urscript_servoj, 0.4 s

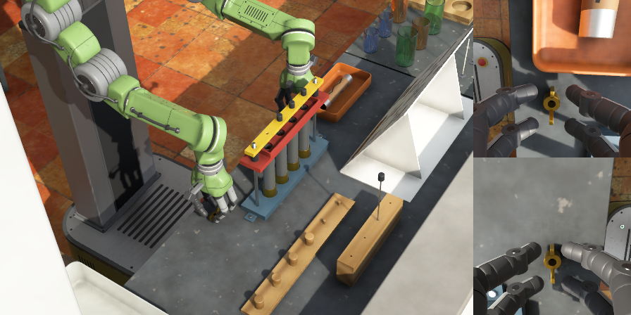R joints 2 -14 46 60 143 112 -39, 466 -211 739, -1 0 -100, -100 0 1, 18, tips 18 -17 147, 18 17 147, -18 17 147, -18 -16 147. L joints -2 -23 66 43 148 104 -30, 458 181 741, 0 0 -100, 100 0 0, 25, tips 18 20 147, 18 -22 147, -18 -21 147, -18 21 147. Torso joints 719. Base. Camera 1269 -1147 2147, -43 56 -71, 82 56 -6
servoj([0.0346, -0.2369, 0.7966, 1.0390, 2.5019, 1.9586, -0.6723]) # right
rq_move(219) # right
set_thumb([0.018, -0.017, 0.147]) # right
set_index([0.018, 0.017, 0.147]) # right
set_middle([-0.018, 0.017, 0.147]) # right
set_ring([-0.018, -0.016, 0.147]) # right
servoj([-0.0420, -0.3977, 1.1474, 0.7470, 2.5784, 1.8095, -0.5220]) # left
rq_move(204) # left
set_thumb([0.018, 0.020, 0.147]) # left
set_index([0.018, -0.022, 0.147]) # left
set_middle([-0.018, -0.021, 0.147]) # left
set_ring([-0.018, 0.021, 0.147]) # left
set_torso([0.719])
set_base([0.000, 0.000, 0.0000])

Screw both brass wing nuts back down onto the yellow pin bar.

servoj([0.0350, -0.2320, 0.7832, 1.0367, 2.5121, 1.9376, -0.6619]) # right
set_ring([-0.018, -0.017, 0.147]) # right
servoj([-0.0413, -0.3927, 1.1312, 0.7456, 2.5879, 1.7898, -0.5144]) # left
rq_move(219) # left
set_thumb([0.018, 0.018, 0.147]) # left
set_index([0.018, -0.018, 0.147]) # left
set_middle([-0.018, -0.017, 0.147]) # left
set_ring([-0.018, 0.017, 0.147]) # left
set_base([0.000, 0.000, -0.0002])
